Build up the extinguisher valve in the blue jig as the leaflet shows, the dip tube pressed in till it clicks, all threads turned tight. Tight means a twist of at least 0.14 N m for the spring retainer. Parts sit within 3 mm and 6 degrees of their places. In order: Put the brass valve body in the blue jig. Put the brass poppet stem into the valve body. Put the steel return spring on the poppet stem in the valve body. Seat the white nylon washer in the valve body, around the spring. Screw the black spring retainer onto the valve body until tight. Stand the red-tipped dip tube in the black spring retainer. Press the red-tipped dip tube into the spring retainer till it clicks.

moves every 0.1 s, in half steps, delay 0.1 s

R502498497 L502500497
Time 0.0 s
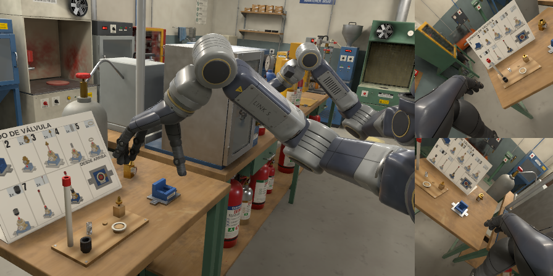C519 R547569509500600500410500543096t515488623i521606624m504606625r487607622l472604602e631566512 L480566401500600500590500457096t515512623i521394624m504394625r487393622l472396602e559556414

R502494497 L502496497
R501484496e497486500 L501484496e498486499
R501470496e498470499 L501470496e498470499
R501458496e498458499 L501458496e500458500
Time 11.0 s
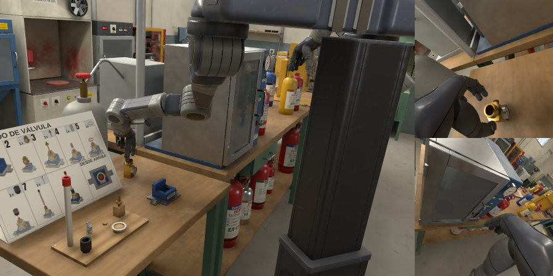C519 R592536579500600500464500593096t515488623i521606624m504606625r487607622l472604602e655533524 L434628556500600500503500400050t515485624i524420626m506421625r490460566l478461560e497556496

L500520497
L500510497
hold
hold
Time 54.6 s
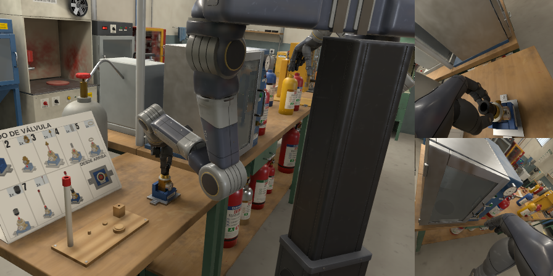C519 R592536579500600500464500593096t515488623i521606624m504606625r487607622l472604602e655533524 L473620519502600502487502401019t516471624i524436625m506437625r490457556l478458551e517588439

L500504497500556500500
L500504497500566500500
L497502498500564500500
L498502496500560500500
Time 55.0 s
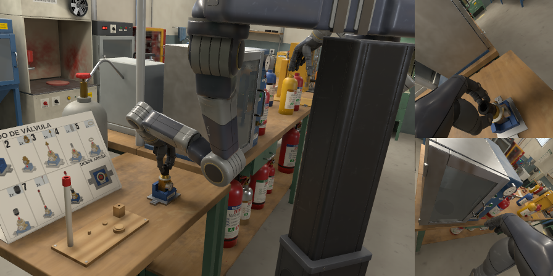C519 R593536579500600500464500593096t515488623i521606624m504606625r487607622l472604602e655533524 L473620519503600501451502413019t515471624i524437625m506437625r490457556l478458551e516586455

L500502497500558500500e469480554
L500502497500556500500
L498502496500556500500
L498502496500556500500
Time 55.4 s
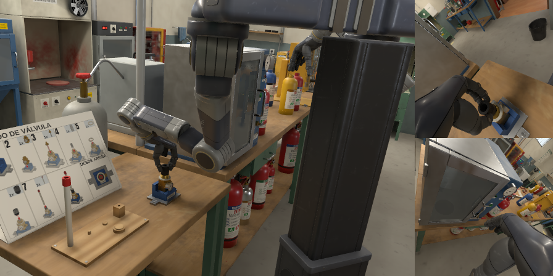C519 R592536579500600500464500593096t515488623i521606624m504606625r487607622l472604602e655533524 L473620519503600500419502441019t515471624i524437625m506437625r490457556l478458551e510582466

L496498499500548500500e457494510
L497500498500534500500e446508479
L500502497500526500500e445512466
L501502496500522500500e450506473
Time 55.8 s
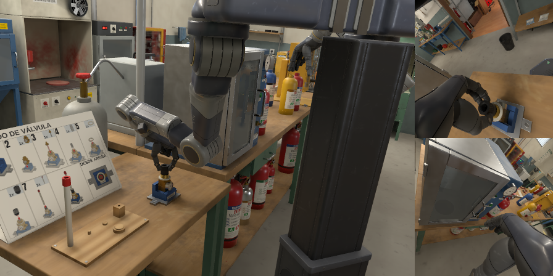C519 R592536579500600500464500593096t515488623i521606624m504606625r487607622l472604602e655533524 L473620519502600499404502472019t515471624i524436625m506437625r490457556l478458551e501581468

L500502497500522500500e456500479
L500500497500526500500e448496483
L498500499501534498500e436490485
L498500499501540498500e433484490
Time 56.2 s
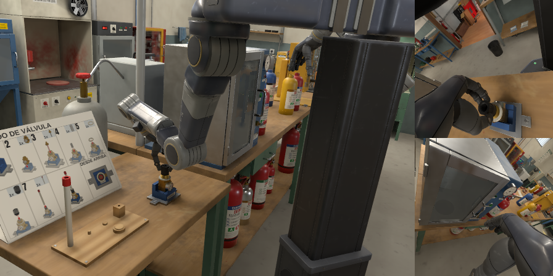C519 R592536579500600500464500593096t515488623i521606624m504606625r487607622l472604602e655533524 L473620519502600498401501490019t515471624i524437625m506437625r490457556l478458551e490582462

L500500497500546500500e431476498
L501502498500552500500e431468506
L501502498500556500500e436462512
L500500497500558500500e444458521
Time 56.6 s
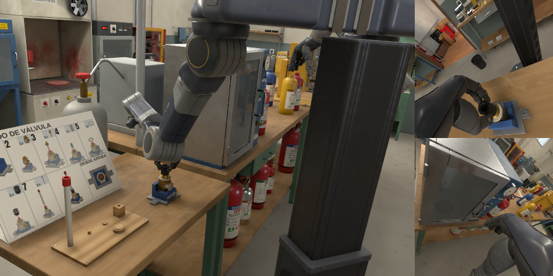C519 R592536579500600500464500593096t515488623i521606624m504606625r487607622l472604602e655533524 L473620519501600498403502524019t515471624i524437625m506437625r490457556l478458551e475577461

L501502498500572500500e443446532
L501502498500588500500e448436543
L500500497500598500500e460434550
L501500498500600500500e470434550
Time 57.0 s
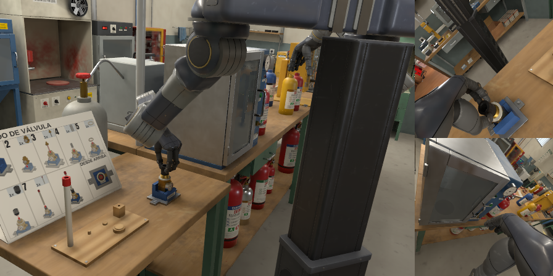C519 R592536579500600500464500593096t515488623i521606624m504606625r487607622l472604602e655533524 L473620519500600498430502571019t515471624i524437625m506437625r490457556l478458551e463566467

L500502497500568500500e482452537
L500500497500528500500
hold
hold
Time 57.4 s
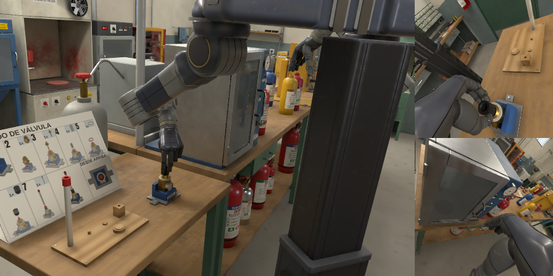C519 R593536579500600500464500593096t515488623i521606624m504606625r487607622l472604602e655533524 L473620519499600498472502596019t514471624i524437625m506437625r490457556l478458551e459557474

hold
Le490482510
Lt503481494m500510496e482466514
Le484462515
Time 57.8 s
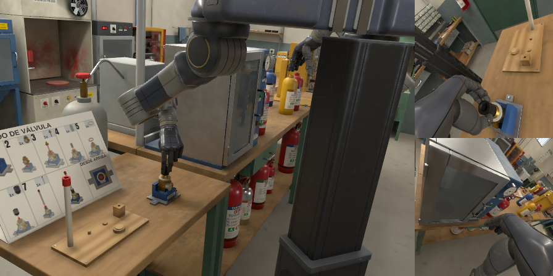C519 R592536579500600500464500593096t515488623i521606624m504606625r487607622l472604602e655533524 L473620519499600498472502596019t514471624i524437625m506437625r490457556l478458551e458555475

Le485462516
Le487462518
Le494470515
hold
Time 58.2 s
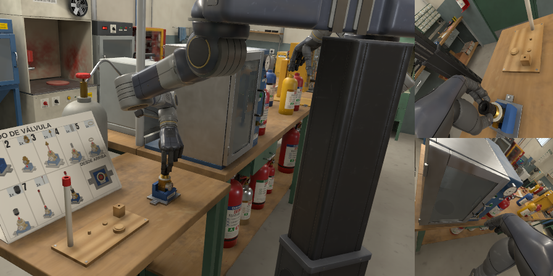C519 R592536579500600500464500593096t515488623i521606624m504606625r487607622l472604602e655533524 L473620519498600498472502596019t515471624i524437625m506437625r490457556l478458551e454547477

hold
hold
L499500494503498500500t502484495i498509497m500508496
L499500494504496498500t501494499i499503499m500503499
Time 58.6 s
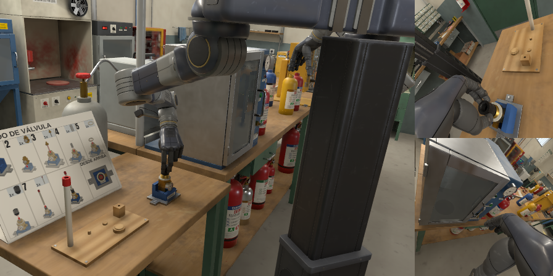C519 R592536579500600500464500593096t515488623i521606624m504606625r487607622l472604602e655533524 L473620519499600498472502596019t515471624i524437625m506437625r490457556l478458551e453545478

L499498494504490498500t500501500i500499500m500499500
L499498494501478498500t500502500i500498500m500498500
L499498494501444498500t500502500i500497500m500497500e486512472
L498498496500412500500t501503500i500496500m500496500
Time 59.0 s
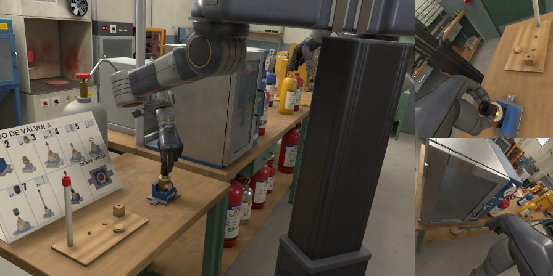C519 R592536579500600500464500593096t515488623i521606624m504606625r487607622l472604602e655533524 L473620519500600500464500593023t514474624i524435625m506435625r490457556l478458551e452546475

L498498496500398500500t501505500i500494500m500493500r500502503l500501501e476528432
L500500497501396498500r500502506l501502505
L500498497501396498500i500497500r500501505l500501504e485536406
L500498497500396500500t500501500r500500503l500501503
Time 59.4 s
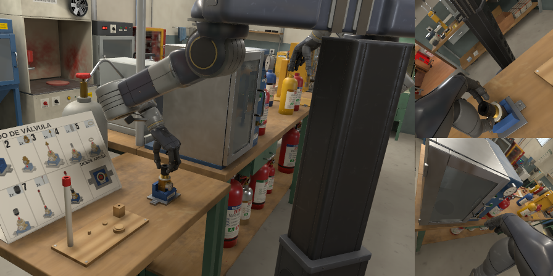C519 R592536579500600500464500593096t515488623i521606624m504606625r487607622l472604602e655533524 L473620518500600500411500546034t515478624i524429625m506429625r490459559l478460553e447552460

L500498497500396500500r500500502l500500502e506540395
L501500496500394500500i500499500r500500502
L501500496500394500500r500500502l501500502e532542397
L500500497500396500500r500500502
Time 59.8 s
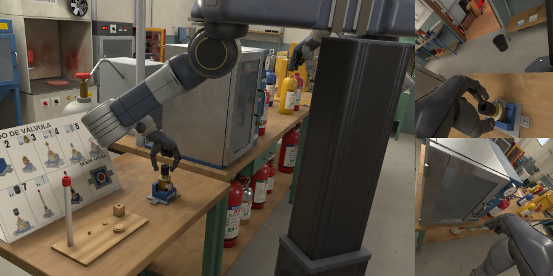C519 R592536579500600500464500593096t515488623i521606624m504606625r487607622l472604602e655533524 L472620518500600500405500468037t515479624i524428625m506428625r490459562l478460556e447561437

L500500497500396500500r500500502l500500502
L502500497500396500500r500500502l500500502
L504498498500398500500
L501498498500400500500r500501501
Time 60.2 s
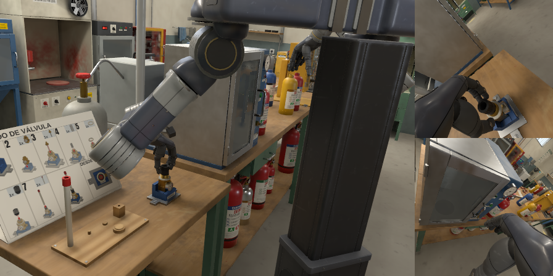C519 R592536579500600500464500593096t515488623i521606624m504606625r487607622l472604602e655533524 L472620518500600500456500410037t515479624i524428625m506428625r490459565l478461559e459571419

L498500499500400500500
L498500499499402502500
L500500497499432502500
L498500496
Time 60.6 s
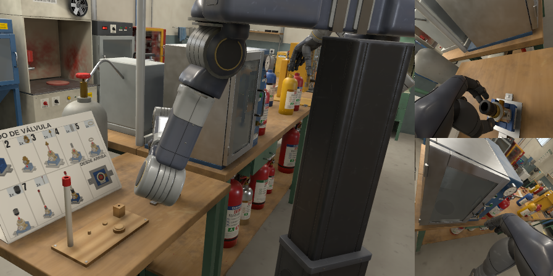C519 R592536579500600500464500593096t515488623i521606624m504606625r487607622l472604602e655533524 L473620518500600501530501404037t515479624i524427625m506428625r490460566l479461559e484584416

hold
hold
L499502494500500500500
L501502496
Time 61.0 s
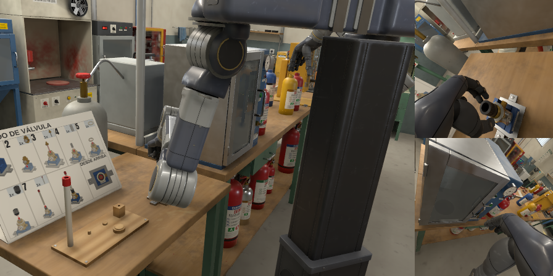C519 R592536579500600500464500593096t515488623i521606624m504606625r487607622l472604602e655533524 L472620518500600500540500409037t515479624i524427625m506428625r490460566l479461559e487585417

Lt500495500i500504500m500505500
L504500498
L506500499t500495500i500504500m500505500e495500504
Lt500496500i500504500m500505500e494500505
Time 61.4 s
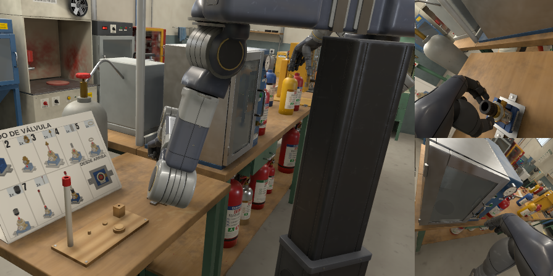C519 R592536579500600500464500593096t515488623i521606624m504606625r487607622l472604602e655533524 L473620518500600501541501409030t515476624i524430625m506431625r490460566l479461559e487585417

Lt500496500m500505500
Lt500496500i500504500m500502500
L500500497500506500500t500501500i500504501m500499500e488496499
L501500496500520500500t500499499i500499500m500501499e456484492
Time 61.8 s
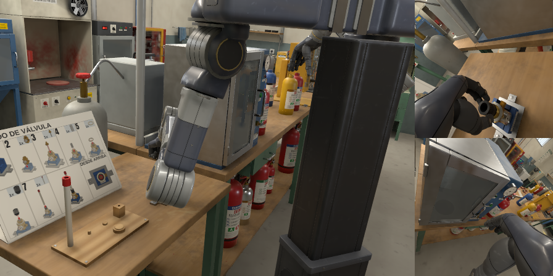C519 R592536579500600500464500593096t515488623i521606624m504606625r487607622l472604602e655533524 L473620519500600501541501409023t515472625i524434625m506435626r490460566l479461559e486585417

L501500496500540500500t501492498i499502499m500505498r500500499e421466486
L498502496498568499500t501485496i499505498m500508497r500500497l500500497
L498500496498586499500t501483496i499508498m500509497l501500497
L498500496501592498500t500484495i499509497m500510497r500500497
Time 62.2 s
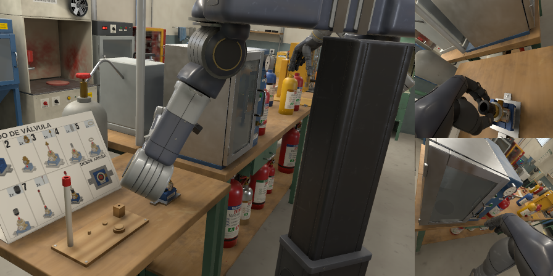C519 R592536579500600500464500593096t515488623i521606624m504606625r487607622l472604602e655533524 L473620518500600499510499401021t516471624i524434625m506435625r490460565l479461559e470577415

L500500497501594498500t500481494i498510497m500511496r500500497l501499498e404424535
L498500499500596500500l500500498
L500500497500598500500r500500497l500500498
L502498497501600498500r500500497l500500498e460462583
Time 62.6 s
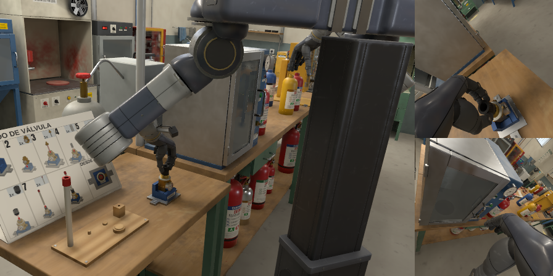C519 R592536579500600500464500593096t515488623i521606624m504606625r487607622l472604602e655533524 L473620518499600499443499418020t516470624i524435625m506435625r491460561l479460555e449561422

L502498497501602498500
L501498498501604498500r499499498l500499498e482466607
L501498498500604500500
L501498498500604500500
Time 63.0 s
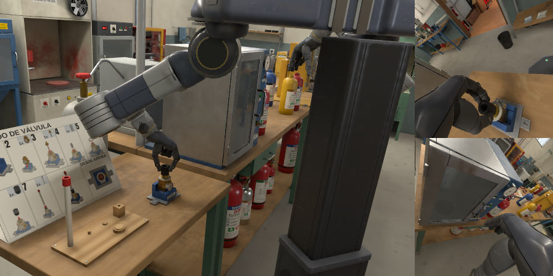C519 R592536579500600500464500593096t515488623i521606624m504606625r487607622l472604602e655533524 L473620518500600500402500481020t516470624i523435625m506436625r490460558l479460553e443554442

L502498497500604500500r500499499l500499499e514466608
L502498497500602500500
L501498496500602500500e527468590
L501498496500604500500t500481494r500499499
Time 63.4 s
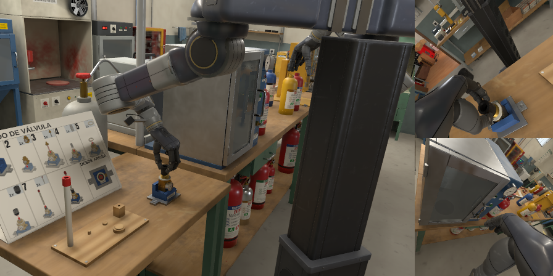C519 R592536579500600500464500593096t515488623i521606624m504606625r487607622l472604602e655533524 L473620519500600500417500556020t516470624i523435625m506436625r490459557l478458552e446547465

L501498496500600500500
L501498496500568500500e520482543
hold
L499498494500504500500
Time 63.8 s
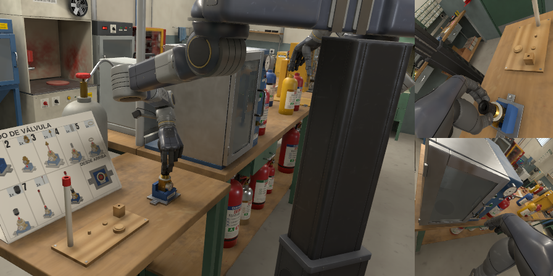C519 R592536579500600500464500593096t515488623i521606624m504606625r487607622l472604602e655533524 L473620519500600500470500596020t516470624i523435625m506436625r490458556l478458551e451542477

hold
hold
L500498497
Lt499490497i500504499m500506498
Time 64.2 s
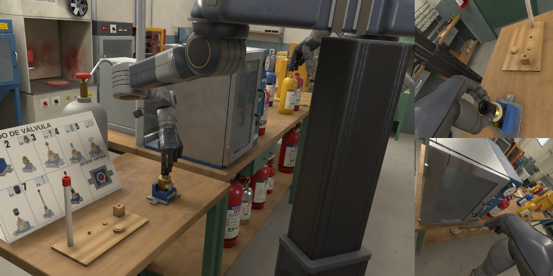C519 R592536579500600500464500593096t515488623i521606624m504606625r487607622l472604602e655533524 L473620518500600500472500596020t515470624i523435625m506436625r490458556l478458551e451541478

L500498497500498500500t501500500i500501500m500501500
L501498496500492500500t500502500i500499500m500499500
L501500496500486500500t500502500i500497500m500497500
L500500497500464500500t500502500i500496500m500496500
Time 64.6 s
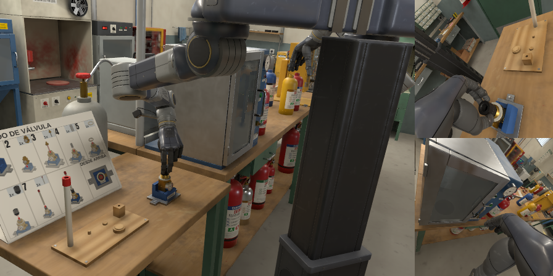C519 R592536579500600500464500593096t515488623i521606624m504606625r487607622l472604602e655533524 L473620518500600500468500595024t516473624i524434625m506435626r490458556l478458551e451541477

L500500497500426500500t500505500i500494500m500493500r500501502l500501501
L498500496500402500500t500506500r500503503l500500503e474522438
L498500496500396500500r500501506l500501504
L498498496501394498500t500502500r500500504e473528410
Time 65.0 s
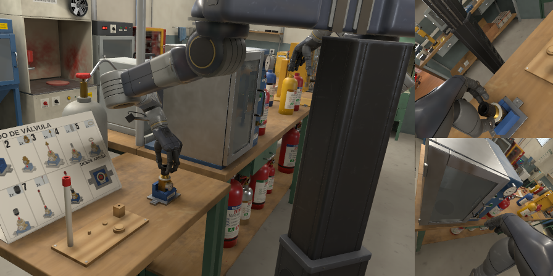C519 R592536579500600500464500593096t515488623i521606624m504606625r487607622l472604602e655533524 L473620518499600500422500562036t515479624i524428625m506428625r490460559l478459553e447545469

L500498497501394498500r500501503l501503504
L500498497500394500500t500499500r500500502l501502503
L500498497500394500500r500500502l501501503e502532391
L500498497500394500500r500500502
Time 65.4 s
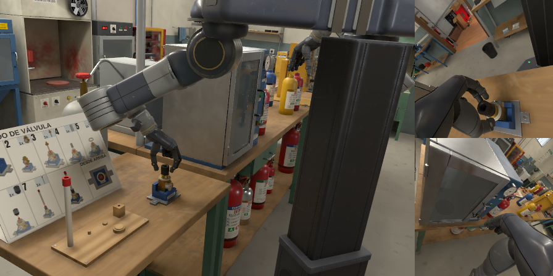C519 R592536579500600500464500593096t515488623i521606624m504606625r487607622l472604602e655533524 L472620518500600500401500486037t515479624i524428625m506427625r490460563l479461558e443553447

L501500496500394500500r500500502e517524400
L502500497500398500500l500500501
L501498498500406500500r500499501
L503500500500410500500
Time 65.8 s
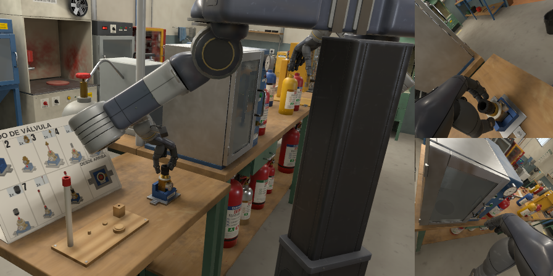C519 R592536579500600500464500593096t515488623i521606624m504606625r487607622l472604602e655533524 L472620518500600500439499420036t515479624i524428625m506427625r490460565l479461559e445558425

L503500500500412500500e561556458
L501498498501412498500
L500500497500408500500
L497500498499406502500
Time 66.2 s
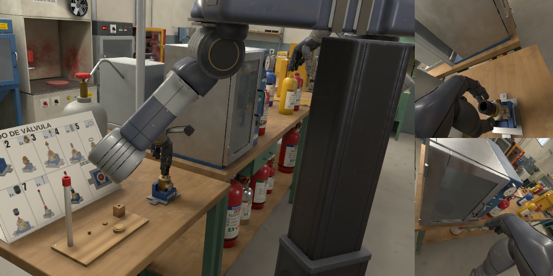C519 R592536579500600500464500593096t515488623i521606624m504606625r487607622l472604602e655533524 L473620518501600500502500400036t515479624i524428625m506427625r490460566l479461560e459569415

L497500498499426502500
L498500496499462502500
hold
L498502496
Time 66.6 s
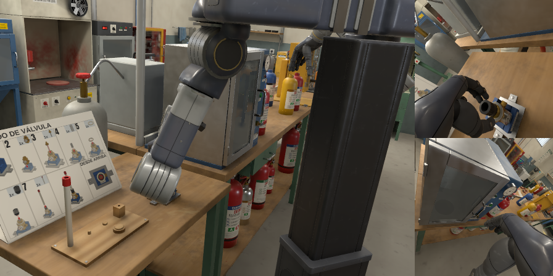C519 R593536579500600500464500593096t515488623i521606624m504606625r487607622l472604602e655533524 L473620518500600501544501410036t515479624i524428625m506427625r490460566l479461560e478582416

hold
hold
hold
L502500497
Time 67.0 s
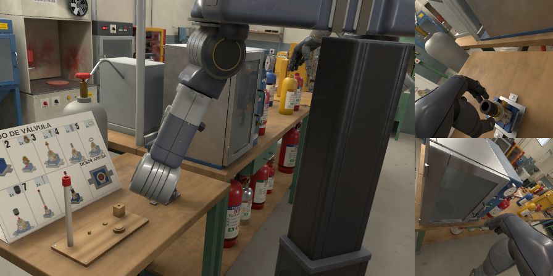C519 R592536579500600500464500593096t515488623i521606624m504606625r487607622l472604602e655533524 L472620518500600500544500410036t515479624i524428625m506427625r490460566l479461560e478582416

hold
hold
hold
L500500500t500495500i500504500m500505500
L502500501
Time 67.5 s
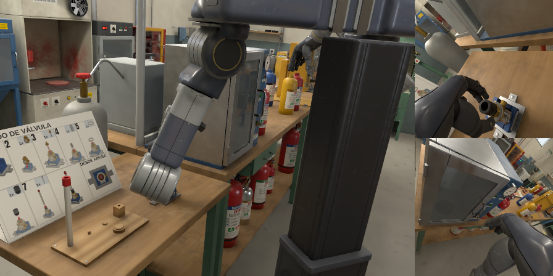C519 R592536579500600500464500593096t515488623i521606624m504606625r487607622l472604602e655533524 L473620518500600500544500410036t515479624i524428625m506427625r490460566l479461560e478582416

Lt500495500i500504500m500505500
Lt500496500i500504500m500505500
Lt500496500i500504500m500505500
L500498497500502500500t500499500i500504500m500505500
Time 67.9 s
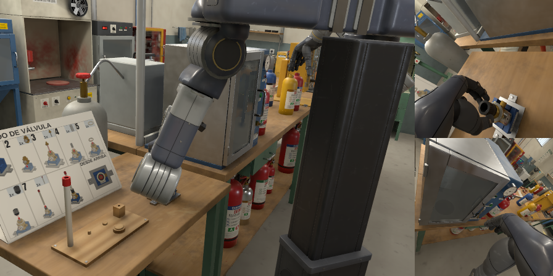C519 R592536579500600500464500593096t515488623i521606624m504606625r487607622l472604602e655533524 L473620519500600500544500410024t515473625i524433625m506434626r490460566l479461560e479582417

L500498497500516500500i499500500m500501499
L500500497500534500500t500491498i499503499m500504498r500500499l500500499
L501502496500558500500t501482495i499507498m500507497r500500497l501500497
L501500496500580500500t501478493i499510497m500509496
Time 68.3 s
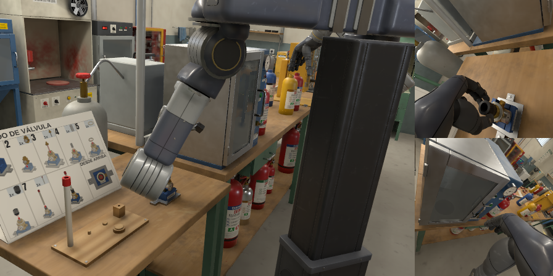C519 R592536579500600500464500593096t515488623i521606624m504606625r487607622l472604602e655533524 L473620519500600500526500404021t516472624i523435625m506436625r490460565l479461559e474580416

L500500497501588498500t501480493m500510496r500500497l501499497e384412511
L500500497501588498500i499511497m500511496r500500497l501500497
L500500497500588500500e422428544
L500500497500588500500r500500497l500500498
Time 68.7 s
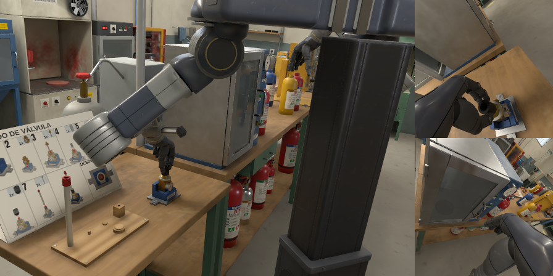C519 R592536579500600500464500593096t515488623i521606624m504606625r487607622l472604602e655533524 L473620518499600500462500408019t516470624i524435625m506436625r491460561l480461555e450562418

L502498497498590499500
L502498497500596497500r500499497l500499498
L504500498501604498500
L502498497500606500500e491474608
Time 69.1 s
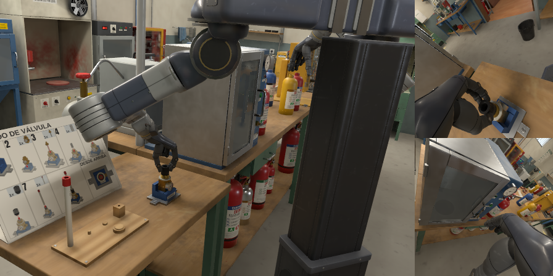C519 R592536579500600500464500593096t515488623i521606624m504606625r487607622l472604602e655533524 L473620519500600500411500454019t516470624i524435625m506436625r491459558l479460553e442554432

L502498497500604500500r499499499l500499499
L502500497500604500500e509468612
L502500497500606500500
L501498496500606500500r500499499l500499499e527468600
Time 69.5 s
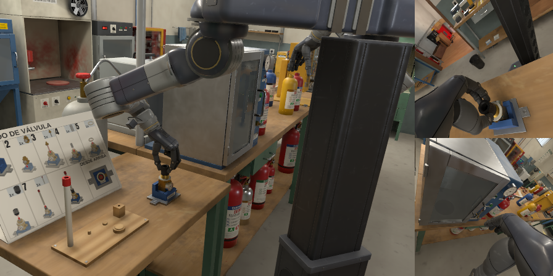C519 R592536579500600500464500593096t515488623i521606624m504606625r487607622l472604602e655533524 L473620519500600500405500532019t516470624i524435625m506437625r490458557l479459552e442549455

L502498494500604500500
L501500496502604501500e532472577
L501498496500596500500
L501498496499560502500
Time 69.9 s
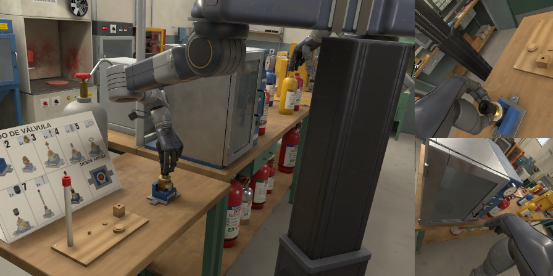C519 R592536579500600500464500593096t515488623i521606624m504606625r487607622l472604602e655533524 L473620519500600501456499590019t516471624i524436625m506437625r490458556l478458551e449542474

hold
L500498497500502500500
hold
Lt500485496i498507498m500507497
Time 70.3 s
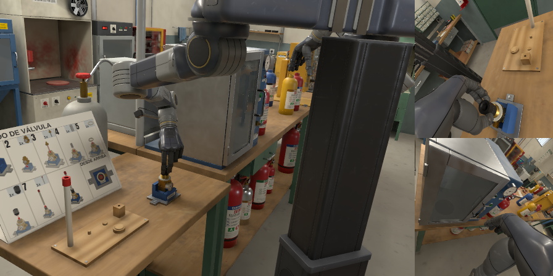C519 R592536579500600500464500593096t515488623i521606624m504606625r487607622l472604602e655533524 L473620518500600500472500596019t516470624i524436625m506437625r490458556l478458551e451541478

L501498496500498500500t500495499i499502499m500503499
L501498496500496500500t500501500i500499500m500499500
L500500497500490500500t500502500i501498500m500498500
L500500497500478500500t500502500i501497500m500497500
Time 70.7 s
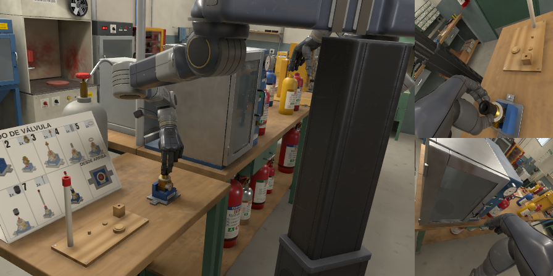C519 R592536579500600500464500593096t515488623i521606624m504606625r487607622l472604602e655533524 L473620518500600500470500595023t516473624i524434625m506436625r490458556l478458551e451541478

L498498496501444498500t500503500i500496500m500496500e485510474
L498498496501410498500t500505500i500495500m500493500r500500503l500502504
L498500496500396500500t500505500i499496500r500501504l500501503e470526427
L499500494500394500500t500503500r500502507l501502506
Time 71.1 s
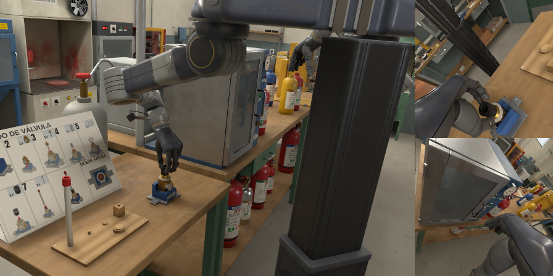C519 R592536579500600500464500593096t515488623i521606624m504606625r487607622l472604602e655533524 L473620518500600500428500569033t516477624i524429625m506430625r490458558l478459553e448543471

L498498496500394500500e476528402
L500498497501394498500r500501505l500500503
L501500498501394498500t500499500r500500502l500500502e493528392
L501500498500394500500r500500502l500500502
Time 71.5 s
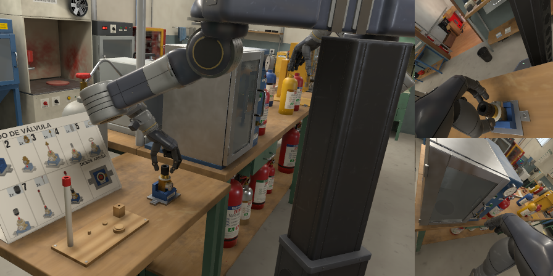C519 R592536579500600500464500593096t515488623i521606624m504606625r487607622l472604602e655533524 L473621518500600500400500496037t515479624i524428625m506428625r490460565l479460558e442550450

L501498496500394500500
L500498497500396500500e514518408
L500498497500404500500
L501500498500412500500
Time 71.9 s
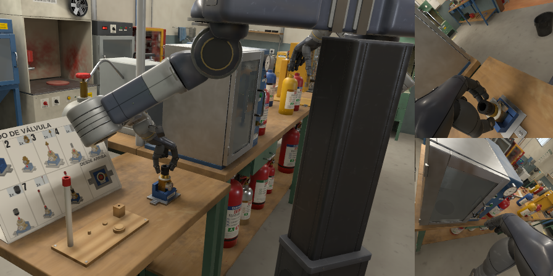C519 R592536579500600500464500593096t515488623i521606624m504606625r487607622l472604602e655533524 L472621518499600500433499426036t516479624i524428625m506428625r490460566l479461559e443555427

L503500500500416500500
L504500498500418500500e566564462
L501498498500416500500
L498498499500410500500
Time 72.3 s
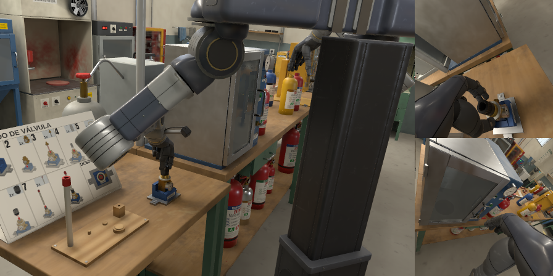C519 R592536579500600500464500593096t515488623i521606624m504606625r487607622l472604602e655533524 L473621518500600500490500401036t516479624i524428625m506428625r490460566l479461559e452563416

L497500498499404502500
L497500498499430502500
L498500496499470502500
L498502496499494502500
